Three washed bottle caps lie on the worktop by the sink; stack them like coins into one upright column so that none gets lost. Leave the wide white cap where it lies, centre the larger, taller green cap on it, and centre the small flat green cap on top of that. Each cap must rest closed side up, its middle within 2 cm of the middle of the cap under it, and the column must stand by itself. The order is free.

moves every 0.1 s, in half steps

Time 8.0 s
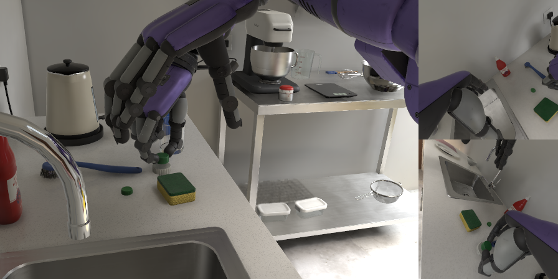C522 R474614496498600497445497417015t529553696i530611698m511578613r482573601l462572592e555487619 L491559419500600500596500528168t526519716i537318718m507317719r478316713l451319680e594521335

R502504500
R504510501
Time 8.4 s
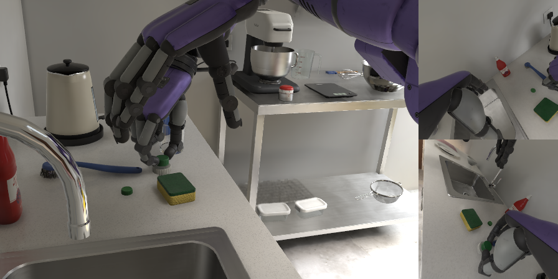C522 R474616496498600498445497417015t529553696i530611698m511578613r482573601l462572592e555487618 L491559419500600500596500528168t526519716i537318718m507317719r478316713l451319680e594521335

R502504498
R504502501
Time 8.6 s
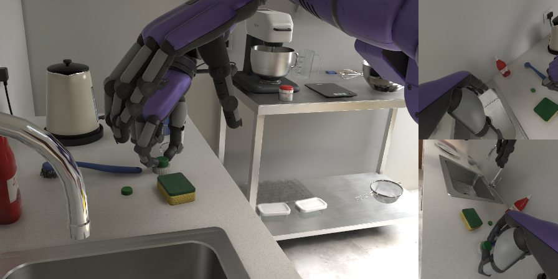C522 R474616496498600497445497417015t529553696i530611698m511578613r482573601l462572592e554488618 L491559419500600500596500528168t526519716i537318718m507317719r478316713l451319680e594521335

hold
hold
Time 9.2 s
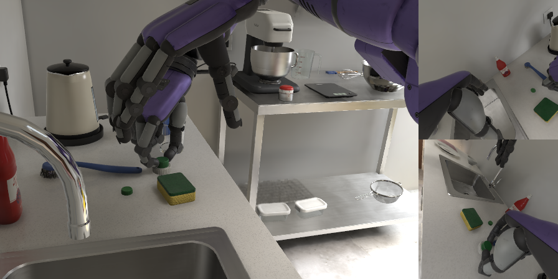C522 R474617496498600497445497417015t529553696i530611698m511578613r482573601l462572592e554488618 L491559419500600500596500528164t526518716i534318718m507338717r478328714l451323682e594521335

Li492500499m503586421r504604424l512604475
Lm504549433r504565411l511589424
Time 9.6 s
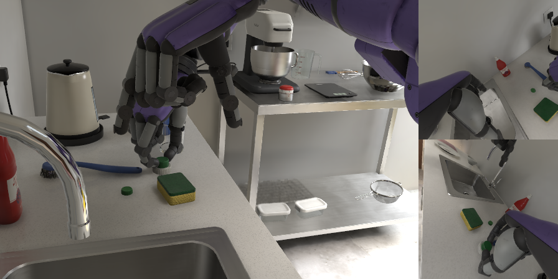C522 R474617496498600497445497417015t529553696i530611698m511578613r482573601l462572592e554488618 L491559420500600500596500529122t526519716i526318717m510423639r482430624l463435619e594521335

Lm500501491r501500496l501498490
Rr500500499 Lm500500494r501500496l501500497
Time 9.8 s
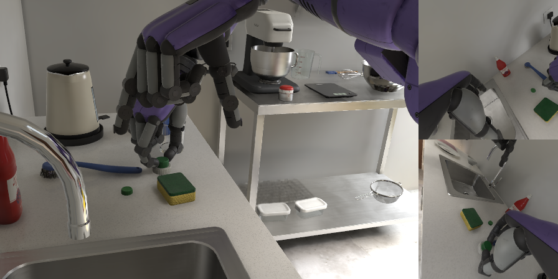C522 R474617496498600497445497417015t529553696i530611698m511578613r482573601l462572592e554488618 L491559420500600500596500528121t526519716i526318717m511424634r482431623l462433608e594521335

Rr501500499 Lr500500496l501500497
Rr500501499l500500499 Lr500500496
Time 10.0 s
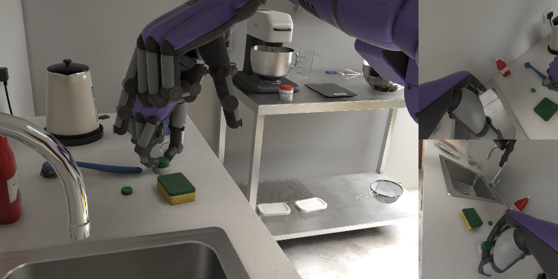C522 R474617496498600497445497417015t529553696i530611698m511578613r483573601l462572592e554488618 L491559419500600500596500528122t526519716i526318717m511424630r483431619l463433607e594521335

Ll500499498
Lr500499498l500499499
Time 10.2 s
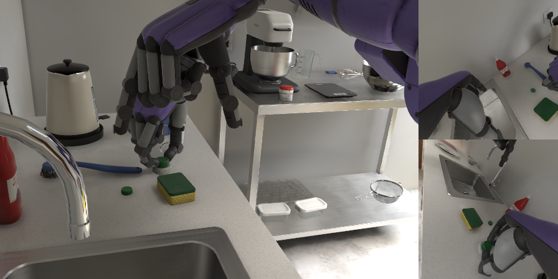C522 R474617496498600497445497417015t529553696i530611698m511578613r483574600l462572591e554488618 L491559419500600500596500528122t526519716i526318717m511424630r483431617l463432605e594521335

Rt500503499i500498499l501500500 L501500504t500495501i500513502
R504498501500502500500t500501500i500499500 L496506510500502500500t500488501i500519502
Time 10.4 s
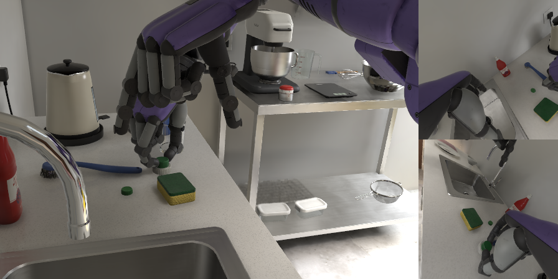C522 R474617496498600497445497417015t529553696i530611698m511578613r483574600l462572591e554488618 L491559420500600500596500528118t526517717i526322718m511424630r483430616l463432605e594521335

Rt500499500i500501500l500500501 L489514518500508500500t500488501i500516501
Rt500497500i500502500 L479528533500514502500t500487500i500513500
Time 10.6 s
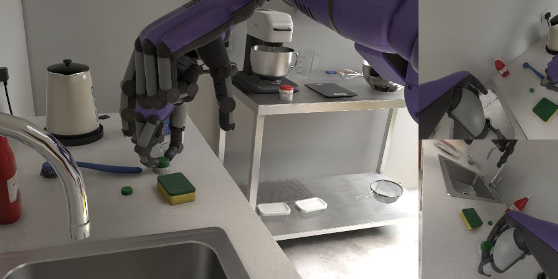C522 R474617496498600497444497417016t529552696i529612698m511578613r483574600l461572591e555487618 L490561421501600500597500526101t527507718i526337719m511424630r483430616l463432605e593522336

R502500500500502500500t500496500i500503500 L468538548500518502500t500487500i500513500
Rt500496500i500504500l501500500 L461548556502524502500t500487500i500513500
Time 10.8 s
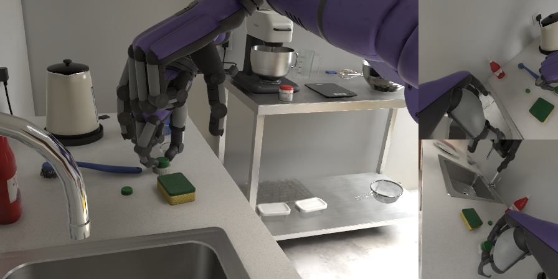C522 R474617496498600497444497417019t529550696i529614698m511578613r482574600l461572592e555487617 L486565426501600499598499519088t527499718i526345719m511424630r483430616l463432605e591525339

R502494500500502500500m500499505r500499503l501499503 L458550558501530504500t500487500i500513500e481542531
R504480499m500499510 L461548556503530507500t500488500i500512500
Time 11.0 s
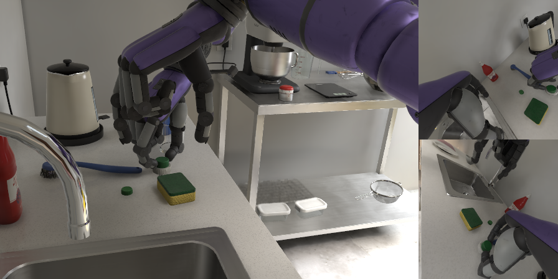C522 R474617496498600497443497418022t529548696i529616698m511577613r482574600l461572592e555486617 L482569431502600499599498510079t527493718i526351719m511424630r483430616l463432605e589528343

R504460501500502500500m500500511r500497511l502496506 L465544553503530509500t500489500i500512500
R505432507502506500500m500500510r500498509l501499505 L467546552505530509500t500489500i500512499
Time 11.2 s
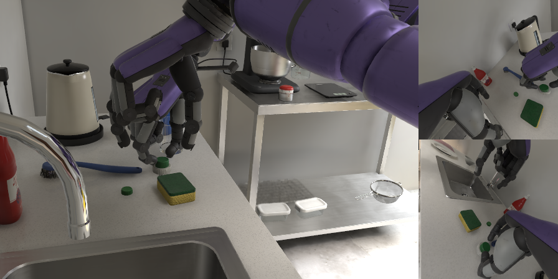C522 R474613496498600497443496418023t529547696i529617698m511576622r483572606l462570595e556485618 L477576438502600498600498495064t527483718i526361719m511424630r483430616l463432605e587531346

R506412515502508500500m500500507r500500506l501500503 L466548549505530507500t500489500i500512492
R511402532502510500500r500500504l501500503 L468548546505530507500t500489500i501511487
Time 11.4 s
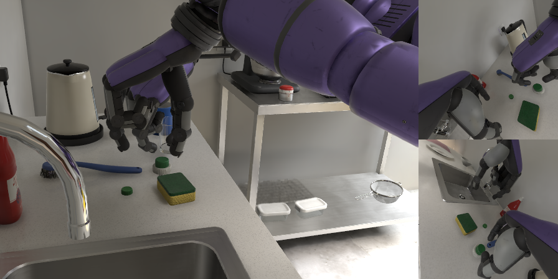C522 R474603498497600497440496420023t529547696i529617698m511576628r483571611l462570599e560480621 L472581444502600499598498482052t527476718i527371716m511424630r483430616l463432605e586535350

R515408555502510498500m500500502l501500503 L468550546505528509500t500490499i502512481
R518422576502508498500r500499503l500500503 L468554550505528509500t500490492i501505490e488552535
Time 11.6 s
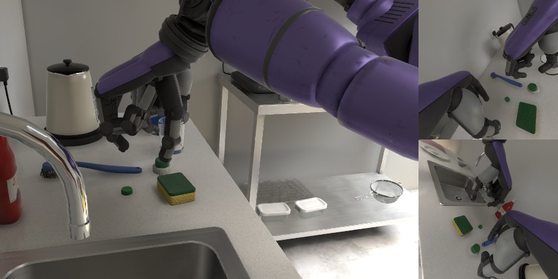C522 R475593503496600496436495423023t529547696i529617698m511576629r483571614l463569601e566477626 L469587449501600499596499471042t527469717i528379704m511424630r483430616l463432605e584539353

R520438590503508496500l500500503 L466560549505528509500t501490486i501503494e487550541
R520454600503510496500 L466564547505528507500t501491483i500502498
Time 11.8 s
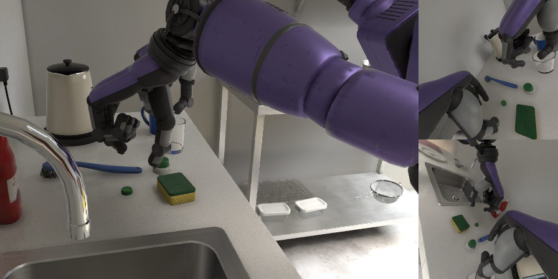C522 R477586512496600496434494425023t529547696i529617698m511576629r483570615l462569602e574478636 L464594454501600499591499459033t528462710i529381700m511424630r483430616l463432605e583542358

R522460605503510494500r500500501l501499502 L469568544505526509500t500495489
R523462607505508495500 L474568536505518509500t500497492
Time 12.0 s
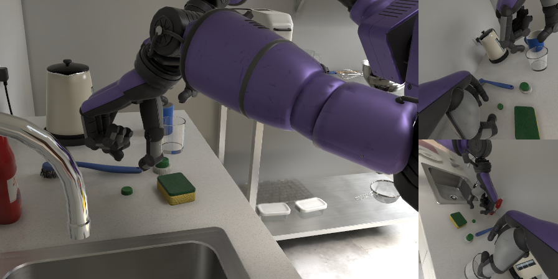C522 R479582523496600495431493428023t529547696i529617698m511576629r483570615l462569604e582481646 L460601459501600500586499449027t528457699i529382698m511424630r483430616l463432605e582546364

R523464607507508495500e535524544 L481564527505510509500t501497496
R523464607507510495500e534520538 L491554519505504509500e497542522
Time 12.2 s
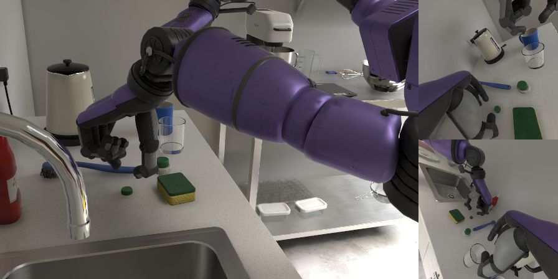C522 R481579532495600494429493430023t529547696i529617698m511576629r483570616l463568604e589486655 L458607462500600500584500445026t528456697i529382698m511424630r483430616l463432605e581551368

R523462607507510493500 L498542510t500499503i500502500e498520510
R523462609507510493500 L501524504t500498502i501505498m500500497r500499497l500500497e497508506
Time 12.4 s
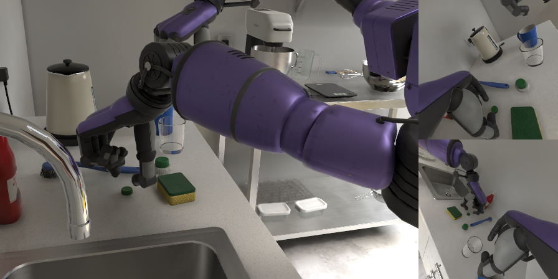C522 R484574546495600494426492433023t529547696i529617698m511576629r483570616l463568604e597493664 L457614464499600501583501444025t528455696i529383698m511424630r483430616l463432605e581552369

R523464609507508493500 L502510500t500498499i500501500m500500499r499500500l500500499e497508508
R524466605509508493500 L502504498t501497498i500501500m500500501l500500501e498510510
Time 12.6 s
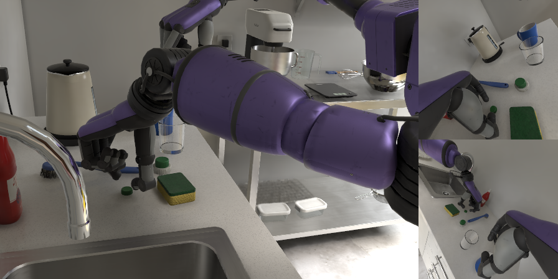C522 R486570557495600494424492436023t529547696i529617698m511576629r483570616l463568604e604503671 L457616464498600501583502444022t528453697i529385697m511424628r483430614l463432603e581551368

R521468597509508493500 Lt500500499i499498501r500500501
R520474580509506493500 Li500499500
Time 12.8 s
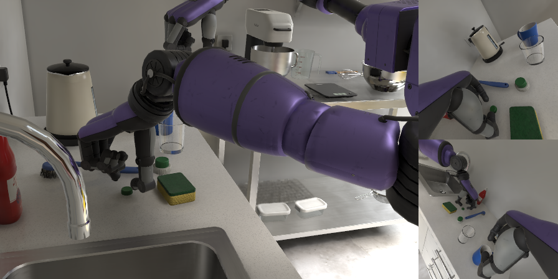C522 R488566566494600494421491439023t529547696i529617698m511576629r483570616l463568604e608513676 L457616464497600501583503445021t529452696i529384698m511424630r482430616l462432604e581551367

R518480566509504491500 Ll501500500
R515486547509504491500
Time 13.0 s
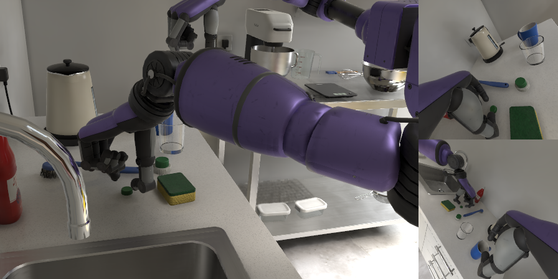C522 R489565571494600494421492440023t529547696i529617698m511576629r483570616l463568604e610520678 L457616464497600502583503445023t529453696i529383698m511424630r483430616l462432605e581551366

R511492530 L504496501500500500500
hold
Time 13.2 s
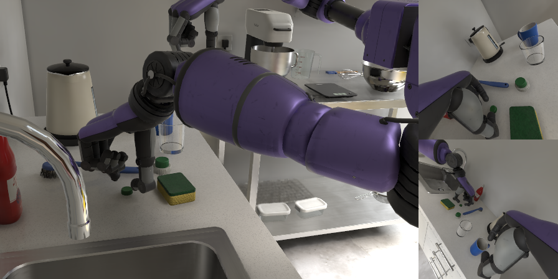C522 R490563576496600495420494441023t529547696i529617698m511576629r483570616l463568604e610521678 L457616464497600502583503445023t529453696i529383698m511424630r483430616l463432604e581551366

hold
hold
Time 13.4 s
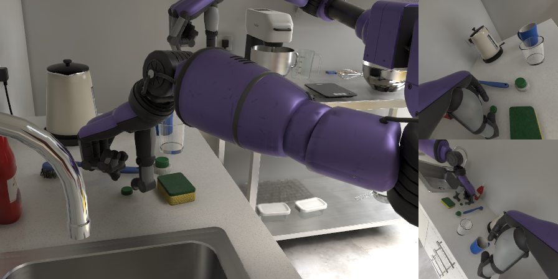C522 R490563576497600497420496441023t529547696i529617698m511576629r483570616l463568604e610518678 L457616464497600502583503445023t529453696i529383698m511424630r483430616l463432604e581551366

R507498505502500500500
hold
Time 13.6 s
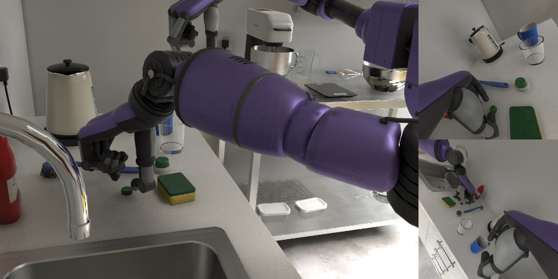C522 R490563576497600498420497441023t529547696i529617698m511576629r483570616l463568604e610518678 L457616464497600502583503445023t529453696i529383698m511424630r483430616l463432604e581551366

hold
hold
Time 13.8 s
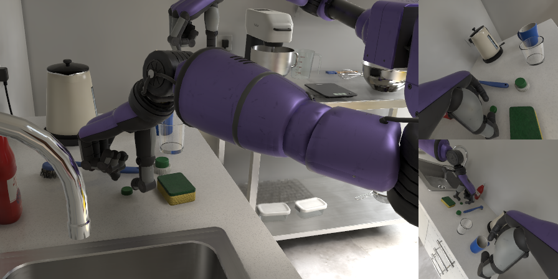C522 R490563577497600498420496441023t529547696i529617698m511576629r483570616l463568604e610518678 L457616464497600502583503445023t529453696i529383698m511424630r483430616l463432604e581551366

hold
L506496499
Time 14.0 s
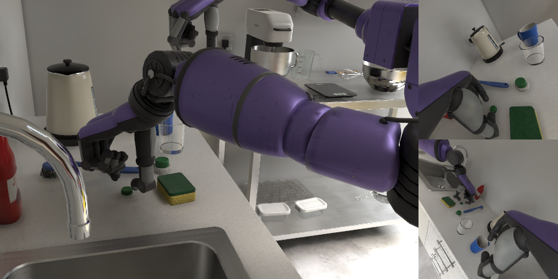C522 R490563577497600498420497441023t529547696i529617698m511576629r483570616l463568604e610518678 L457616464497600502583503445023t529453696i529383698m511424630r483430616l463432604e581551366

R507498505
L504496501
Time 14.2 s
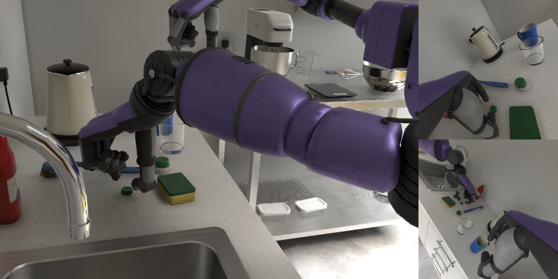C522 R490563577497600498420497441023t529547696i529617698m511576629r483570616l463568604e610518678 L457616464497600502583504445023t529453696i529383698m511424630r483430616l463432604e582551366

hold
hold
